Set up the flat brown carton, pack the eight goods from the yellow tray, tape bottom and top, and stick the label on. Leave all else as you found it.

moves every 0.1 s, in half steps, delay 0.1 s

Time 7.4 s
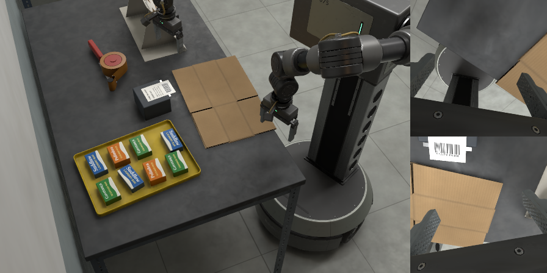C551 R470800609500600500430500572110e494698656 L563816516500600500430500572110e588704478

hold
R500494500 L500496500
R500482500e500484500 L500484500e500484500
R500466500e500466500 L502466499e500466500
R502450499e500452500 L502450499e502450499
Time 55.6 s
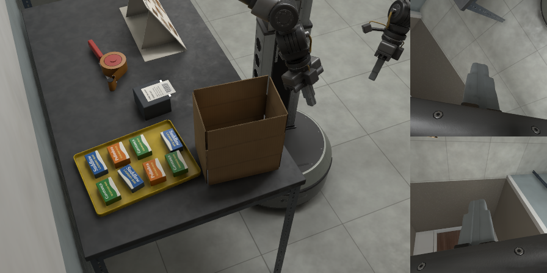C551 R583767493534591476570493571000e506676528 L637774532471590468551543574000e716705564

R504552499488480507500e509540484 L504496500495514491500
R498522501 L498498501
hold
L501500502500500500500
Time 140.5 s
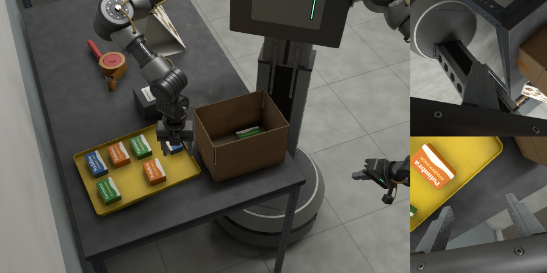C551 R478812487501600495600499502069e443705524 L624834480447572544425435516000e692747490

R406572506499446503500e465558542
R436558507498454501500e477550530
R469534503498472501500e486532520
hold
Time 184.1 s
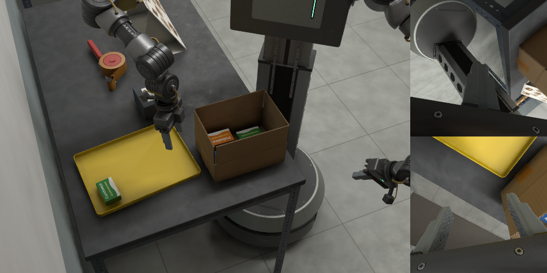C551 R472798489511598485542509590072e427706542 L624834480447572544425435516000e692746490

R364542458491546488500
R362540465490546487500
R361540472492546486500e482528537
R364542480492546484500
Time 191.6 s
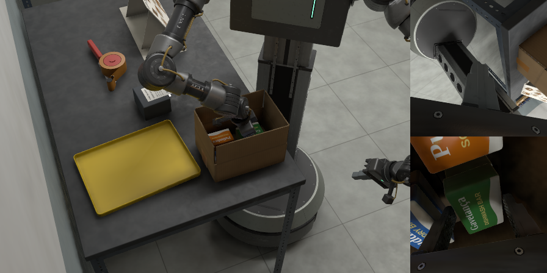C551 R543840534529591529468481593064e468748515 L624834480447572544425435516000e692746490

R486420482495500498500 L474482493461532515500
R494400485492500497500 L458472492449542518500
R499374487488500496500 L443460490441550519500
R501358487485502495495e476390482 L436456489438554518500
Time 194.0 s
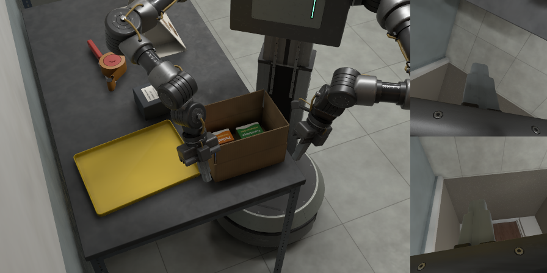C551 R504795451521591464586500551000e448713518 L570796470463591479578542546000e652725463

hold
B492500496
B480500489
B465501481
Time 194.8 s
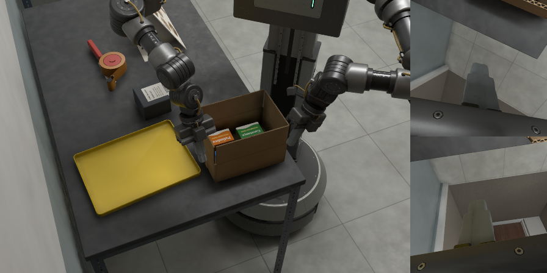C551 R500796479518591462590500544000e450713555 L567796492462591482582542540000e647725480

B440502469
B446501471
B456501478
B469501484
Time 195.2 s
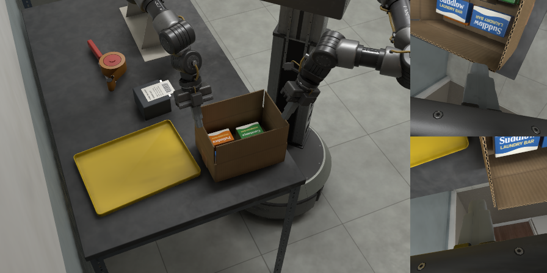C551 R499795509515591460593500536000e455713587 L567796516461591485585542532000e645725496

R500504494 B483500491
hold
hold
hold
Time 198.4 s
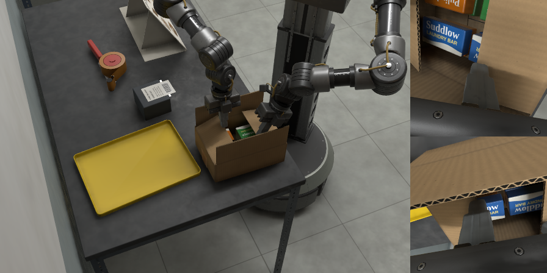C551 R519822525505599487594500533010e480727574 L548825515460591486586542530000e633746506

R523532510508500503539 L501530502
R523518508 L501518502
R521508509503500501525
R521502509500500500500
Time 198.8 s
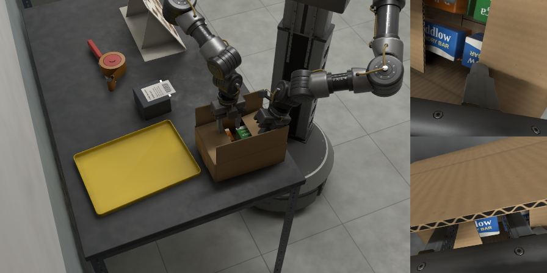C551 R524827527503600492594500533062e485730572 L548830515460591486586542530000e633748507

R521502509500500500522
R523502510
R521502509500500500522
R523502508
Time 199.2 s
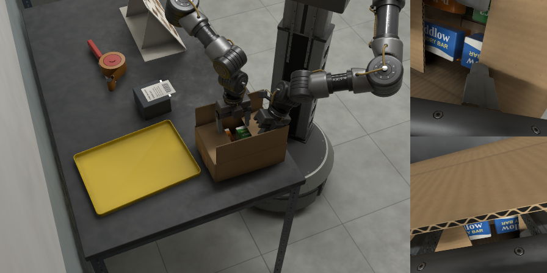C551 R528827529502600492594500533098e487731571 L548830515460591486586542530000e633748507

R517502506
R515502505
R508500503 L500490500
L506442498
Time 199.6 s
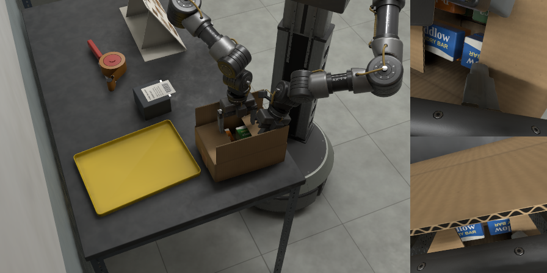C551 R531827530502600492594501533107e488731571 L548830515460591486586542530000e633748507

L512388493
L517356489
L524358484
L549404470e548424475
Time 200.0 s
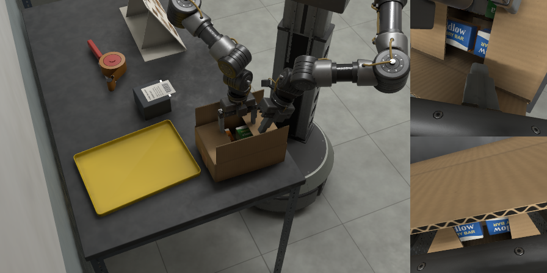C551 R531827530502600492594501533106e488731571 L550809514460590486585543530000e635734501

L571454457e578454485
L561502464e569494497
L530522482e534516504
L503526497
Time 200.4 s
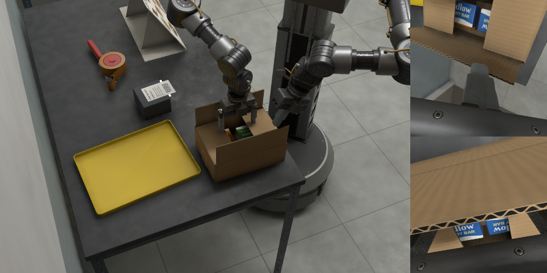C551 R531827530502600492594500533106e488731571 L560800508460591486586542530000e646728500

L496520501
L496510501
hold
hold
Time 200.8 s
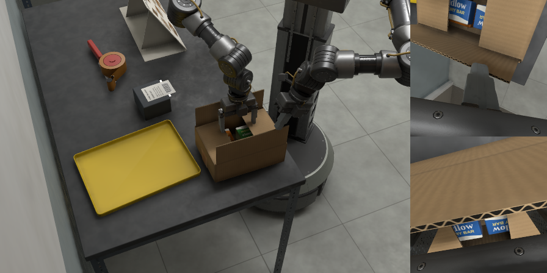C551 R531827530503600492594500533106e488731571 L561804508460591486586542530000e647731500

L494508507
L491510516
L487512527
L483516534
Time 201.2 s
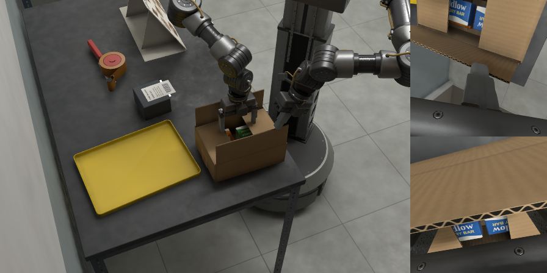C551 R531827530502600492594500533106e488731571 L561804509460591486586542530000e645731500

L482520541
L481526546
L481534546
L482540541
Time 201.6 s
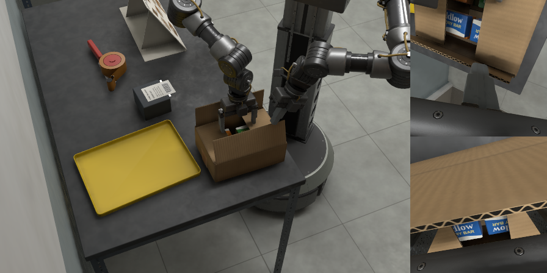C551 R531827530503600492594500533106e488731571 L558806517460591486586542530000e640735501

L484546536
L486550531
L489552521
L492554514
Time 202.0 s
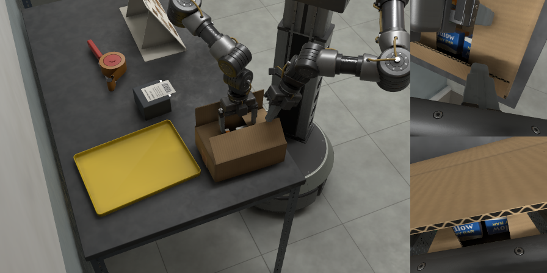C551 R531827530503600492594500533106e488731571 L555813525460591486586542530000e636741504

L496554506
R498496501499500498475 L498552501
R488448502495500498500 L501544497
R477392507490500497460 L500534496
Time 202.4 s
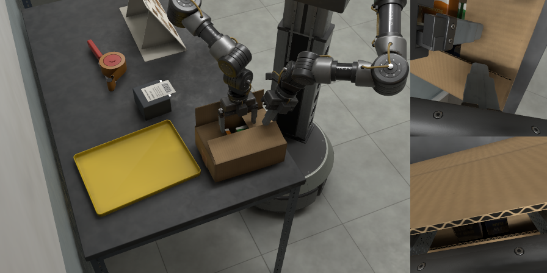C551 R531826530503600491594500533098e486729571 L554822527460591487586542530000e636748507

R466360511487500494464e425404527 L500520496
R456370519484500493460 L501510497
R425416529474500489460
R400460536465500486462
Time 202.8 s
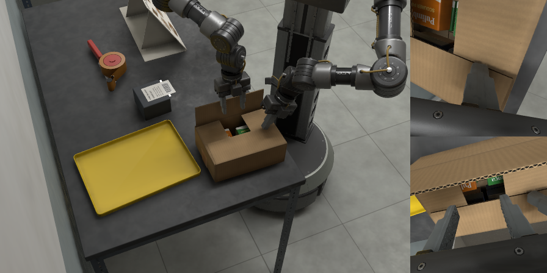C551 R524802533506598481594500533041e469714580 L554826527460591486586542530000e636749507

R410498535470500488500
R448512520483500494481
R483520506493500498500
R501522497
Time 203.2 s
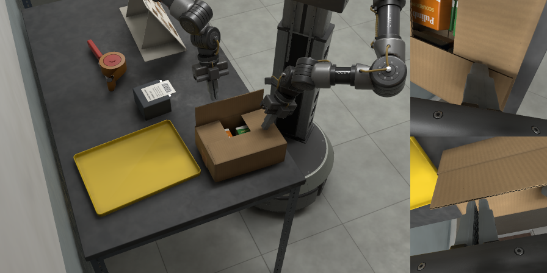C551 R510801539512593465594500533000e454719596 L554826527461591486586542530000e636749507

R503520497
R499516498
R500510494502500499500
R505508485
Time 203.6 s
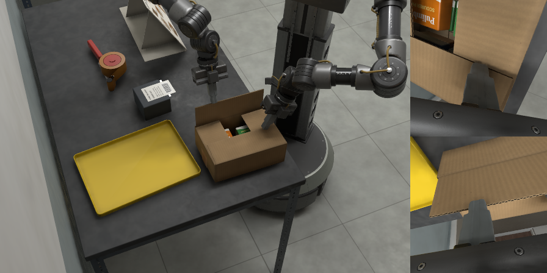C551 R510804538512593464594500533000e454720596 L554826527460591486586542530000e636749507

R510510470505500502500
R513514461507500502500
R515520456508500503500
R514526454508500503500
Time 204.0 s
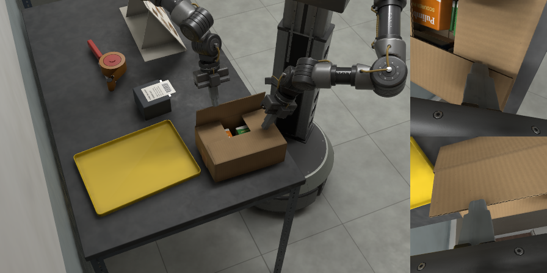C551 R512805533512594467594500533000e459720590 L554826527460591486586543530000e636749507

R514534454508500503500
R515542456510500503500
R513548461510500503500
R509554469510502505500
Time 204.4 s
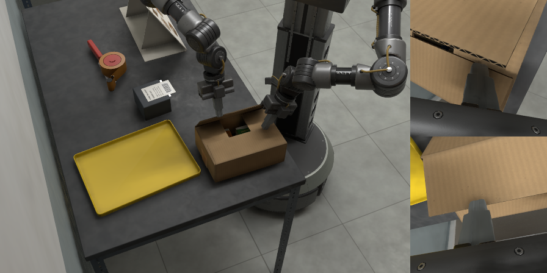C551 R516810524510595471594500533000e468723582 L554826527460590486585543530000e636749507

R506558476510502505500
R504558483510500503500
R503556490508500503500
R502550495508500503500
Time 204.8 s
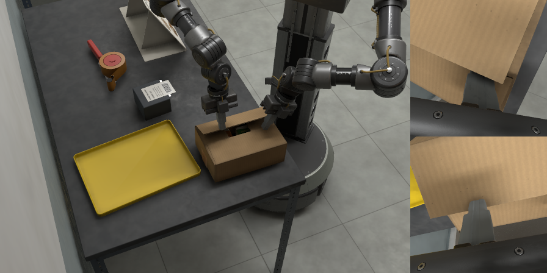C551 R517819518509597476594500533000e476728577 L554826527460591486585543530000e636749507

R501542497
R501534497505500502500
R500524500
hold
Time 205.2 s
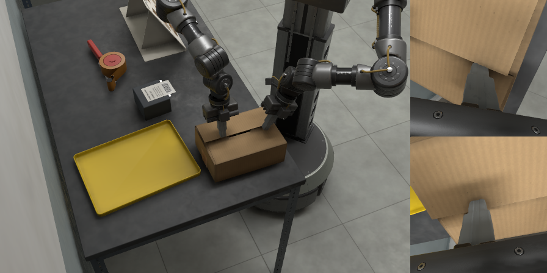C551 R518825518507598480594500533000e480731576 L554826526460591486586542530000e636749507

hold
hold
R498480505 L499486503e495486493
R497454510 L498470501e493474488
R493434516 L500454496
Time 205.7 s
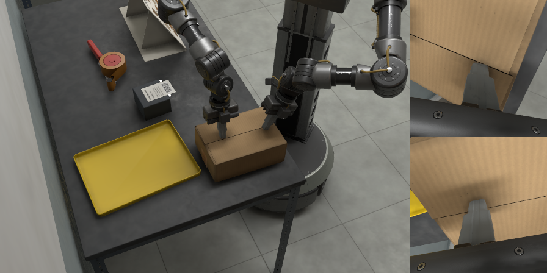C551 R517824518507598480594500533000e478729576 L554824526460591486586542530000e636747506

R492430523 L503448490
R490426525 L505446485
R487426528502500499510e467442515 L505446481
R475428540503498501507e458442525 L507446478
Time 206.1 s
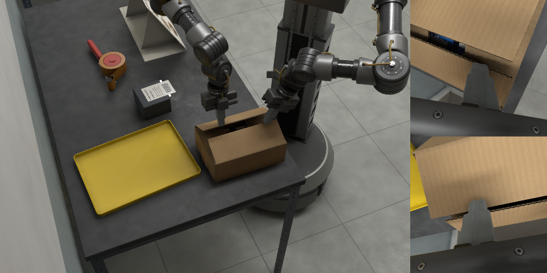C551 R516810522507598480594500533000e472720579 L555814524460591486586542530000e636740503

R458436557505496502510 L507448480500498500510
R430456581505496502500 L506456487503494501507
R409474597507496502511 L501466491505488502520
R396492609507496502500 L497478497512474504500
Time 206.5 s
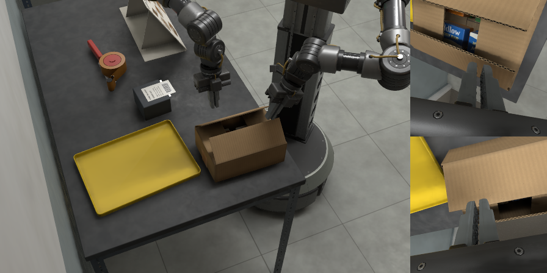C551 R506799534506598482594501535015e459712589 L556805521460591486585542532009e637733501

R393502610508494503505 L494482500517462506531
R392510608 L491484504523450508500
R393512606505496502505 L490486506524442508518e480490499
R395514605505496502500 L485486510527438509500e473472496
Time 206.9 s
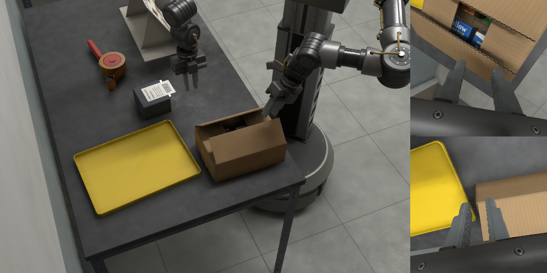C551 R489799553505599486593501538020e447711605 L555802521460591486574541554035e636733501

R394518608506496504500 L484486513527438509517e471470496
R393520606506496504500 L483486511528438511500e477484500
R393520606507496502505 L485488510528436511512e478486500
R394522603507496502500 L485490510528436511500e477486500
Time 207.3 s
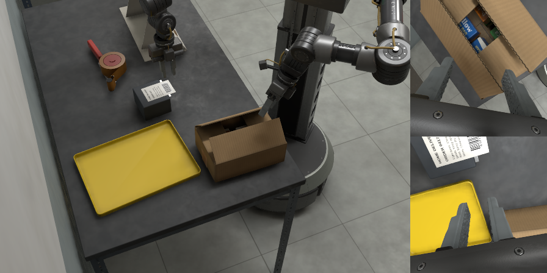C551 R466803576503599489591502541030e436712636 L552799523460591486537530588071e630728501

R397522604505496502500 L485490512527438509514e474482499
R395524605505496502500 L485490512529438508500e478488500
R395524605505496502505 L485490510527440509516e478482500
R393526601505496502500 L488492507523448508500e485486499
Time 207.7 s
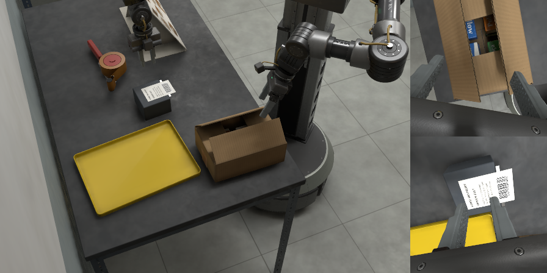C551 R446807596503600493590501543035e435712657 L549797525460591486496513599096e626725501

R395526601506496504505 L493496505518458508507
R395526601506496504500 L497498503515470505500
R397524600504496505505 L499498503510480503500
R394526603505496502500
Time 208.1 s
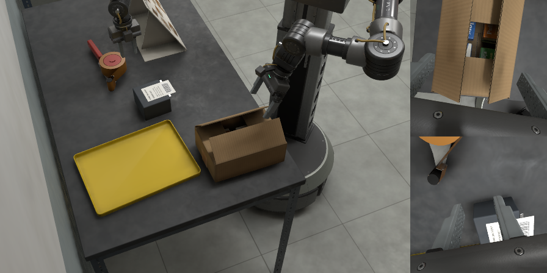C551 R425812616501600497589501546045e437713671 L547796526460591486470501595110e624724501

R394526603505494502505
R397526600505494502500
R402526596506494504505e498504501
R423520577506496504500
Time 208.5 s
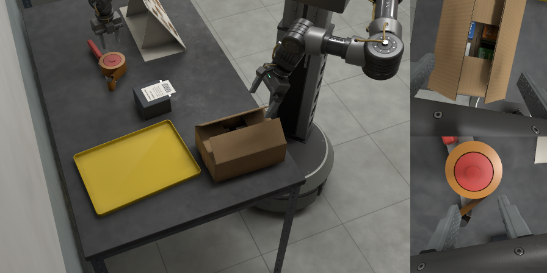C551 R405818636500600500587500549055e438714675 L547796526460591486467500594110e624724501

R443512552506496504500
R471506526
R488502509
hold
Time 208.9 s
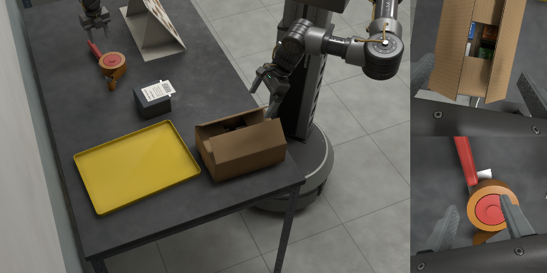C551 R395820646499600503586500551055e437715673 L547796526460591486467500594110e624724501

hold
hold
R495522504506500504500
R487550511512498508500
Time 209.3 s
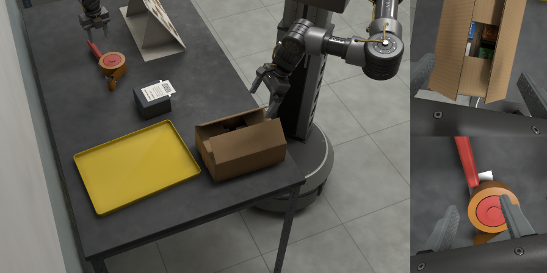C551 R395821646498600504586500551055e437715673 L547796526460591486467500594110e624724501

R475584518520498512500
R469604520523498515495
R476614516517500511500
R488610509509500507485
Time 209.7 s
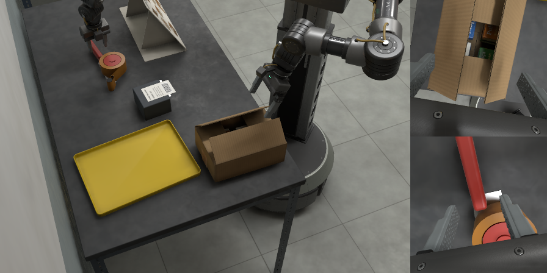C551 R390839649490598517586499552051e437728658 L547796526460591486467500594110e624724501

R497580503
R501546502
R501518502
R502506499498500501460
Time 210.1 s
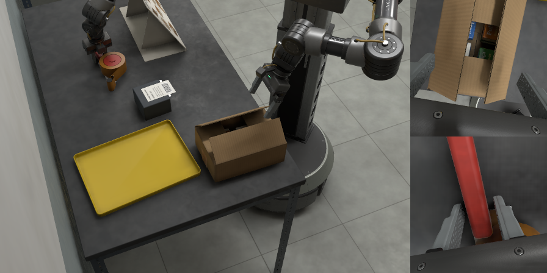C551 R390851650489598518586500552040e439738652 L547796526460591486467500594110e624724501

hold
hold
hold
hold
hold
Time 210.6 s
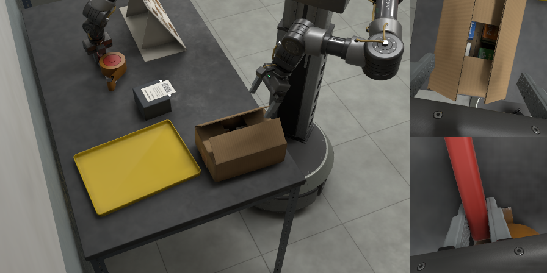C551 R390851650489598518586500552022e440738652 L547796526460591486467500594110e624724501

R500476500
R501452497498502501500
R506430487487518499500
R521422471474538495500
R541422439462560491500
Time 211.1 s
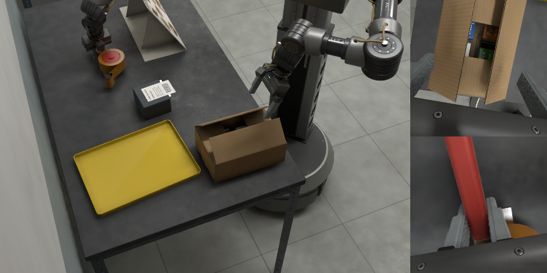C551 R390843648490598514589503546022e437728660 L547796526460591486467500594110e624724501

R560426406454574486500
R573432379451580478500
R579438371453578473500
R583444365455574468500
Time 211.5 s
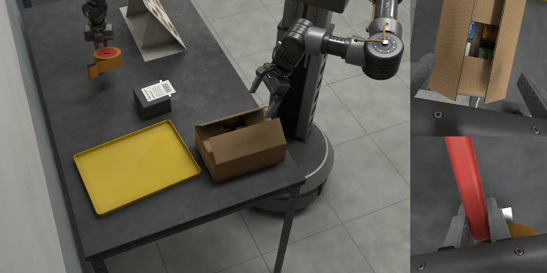C551 R400831633498600492600503504022e437721671 L547796526460591486467500594110e624724501

R585448366458572465500
R585450366461568459500
R587452364464564456500
R588454361466562451500e497508486
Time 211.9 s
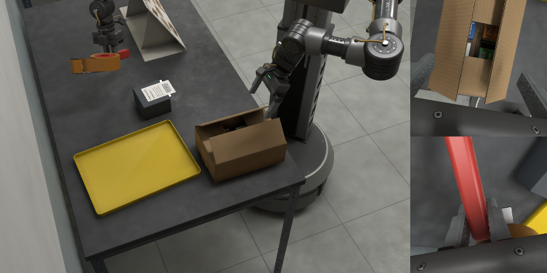C551 R417820605509592461585472455022e438720675 L547796526460591486467500594110e624724501

R587456364467560448500e497512480
R585454364468556446500
R587454365469552443500
R587456365472548440500
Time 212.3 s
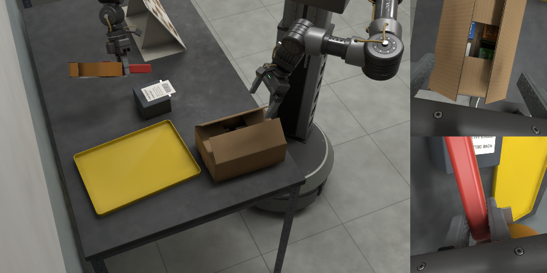C551 R433812578518576438547438437022e438723670 L547796526460591486467500594110e624724501

R587458365475546435500
R585456364476542432500
R585458366475538430500
R585456366476536428500e516566430
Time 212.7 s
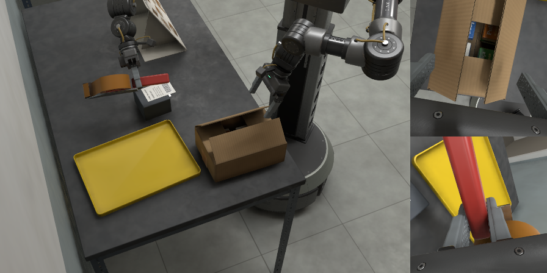C551 R449804552526555421495419442022e438734660 L547796526460591486467500594110e624724501

R585458371479532424500
R586454368480526420500
R585458371481522417500
R585456371479516412500
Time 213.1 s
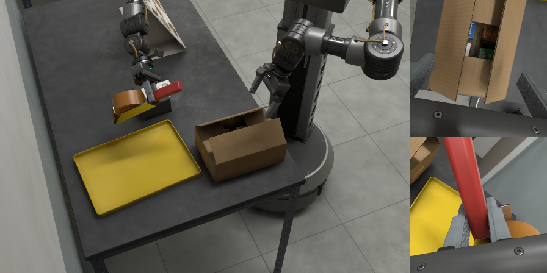C551 R465796527531529409444429458022e444748645 L547796526460591486467500594110e624724501

R583458376479512407500
R574462388481504407500
R563466407483498412500
R543474438485496429500
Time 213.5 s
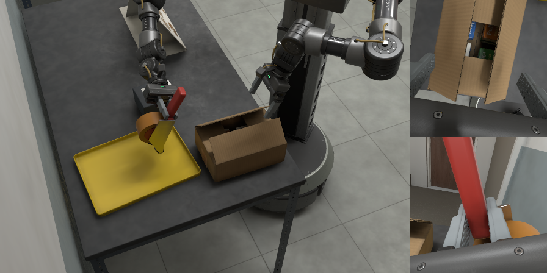C551 R479789504534496406409472468022e460767627 L547796526460591486467500594110e624724501

R527484464490494446500
R510492487493496471500
R503496497498498488500
hold
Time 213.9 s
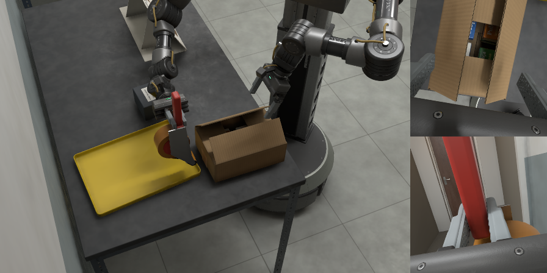C551 R484786497533480408406500466022e468773622 L547796526460591486467500594110e624724501

hold
hold
R503496501498500501500
hold
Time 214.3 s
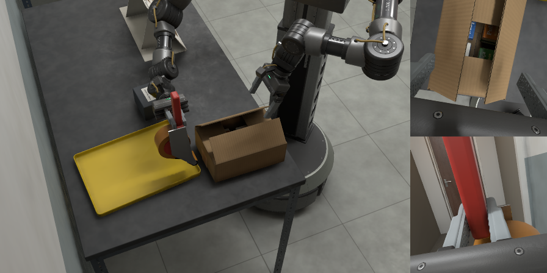C551 R484786497533480408406500466022e468773622 L547796526460591486467500594110e624724501

L503498501
hold
hold
hold
R503500501 L500512500
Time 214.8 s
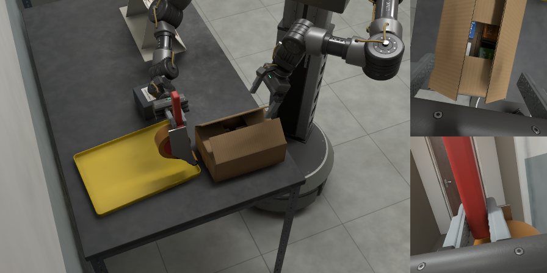C551 R484786497533479408406500466022e468773622 L547796526460591486467500594110e624724501

L500526500
R505502502501500502500 L501540502500498500500
R505502502 L498542501
R507502502503500501500 L498542501
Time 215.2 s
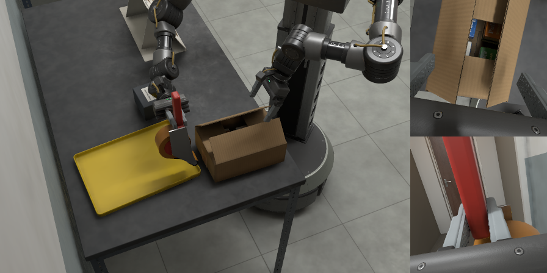C551 R484787497533480408406500466022e468773622 L547801526460591486467500594110e625728502

R505504502e494494500 L498538501500500500490
R506502504503500501500 L501540502
R506504504 L501544502500500500480
R508502503501500502500 L503548501
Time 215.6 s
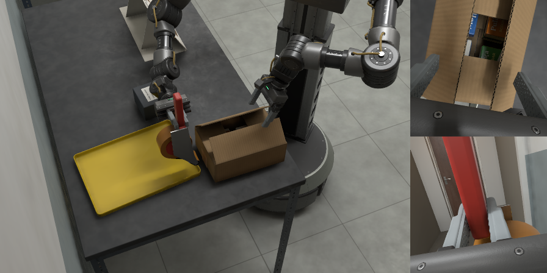C551 R485788498533482407406500467022e467773622 L547810526461591486466500594090e626736504

R510504503503500501500 L501544502499500503490
R508504503503500501500 L503542501e509524507
R508506503503498501500 L503540501500500500490e505520507
R506506504503498501500 L502538499499500498485
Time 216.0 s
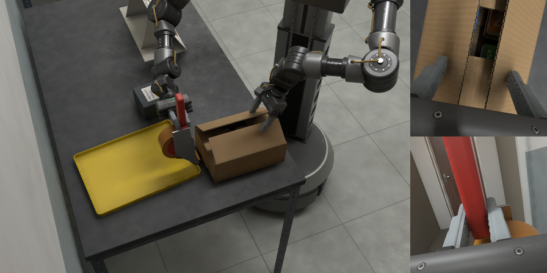C551 R487789499533484407406500466022e467773623 L547818526460590486466500594070e627741505

R505506502503500501500 L500534500500500500490
R505504502 L500532500
R508504503501500502500 L501528502500500500495
R507502502 L501526502
